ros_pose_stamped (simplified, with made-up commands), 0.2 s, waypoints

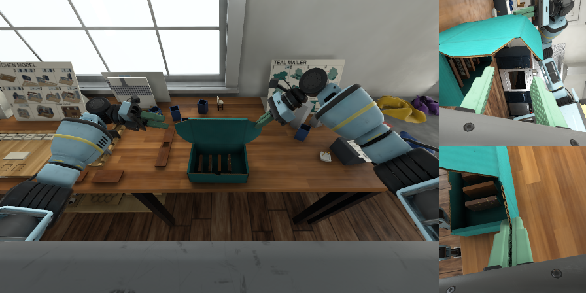R 583 -145 989, 1 63 -78, 100 0 1, 2. L 563 201 1018, -11 -98 -15, -36 -11 93, 46. Base. Head 0 50. Camera 164 0 1361, 64 0 -77, 0 -100 0
right_pose: {position: {x: 0.5834, y: -0.1447, z: 0.9892}, orientation: {x: -0.664, y: -0.668, z: -0.240, w: 0.233}}
right_gripper: {position: 0.0018}
left_pose: {position: {x: 0.5626, y: 0.2006, z: 1.0183}, orientation: {x: 0.739, y: -0.175, z: 0.081, w: 0.645}}
left_gripper: {position: 0.0458}
base: {forward: 0.0000, left: 0.0000, turn_left: 0.000}
head: {pan: 0.000, tilt: 0.873}

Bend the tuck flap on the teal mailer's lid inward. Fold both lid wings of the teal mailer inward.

right_pose: {position: {x: 0.5832, y: -0.1450, z: 0.9892}, orientation: {x: -0.664, y: -0.668, z: -0.240, w: 0.234}}
right_gripper: {position: 0.0005}
left_pose: {position: {x: 0.5665, y: 0.1970, z: 1.0206}, orientation: {x: 0.755, y: -0.314, z: 0.128, w: 0.561}}
base: {forward: 0.0001, left: 0.0001, turn_left: 0.000}
